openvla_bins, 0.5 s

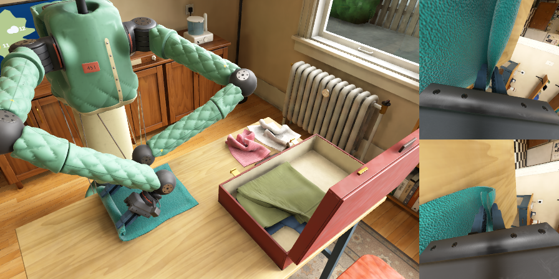R -306 298 1062, -70 71 -2, -45 -46 -77, 13. L -398 212 1170, -70 71 -2, -45 -46 -77, 12. Base. Camera 939, 1 -78 -63

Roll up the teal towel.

132 126 130 128 129 129 65 132 126 130 127 128 128 62 128 128 128
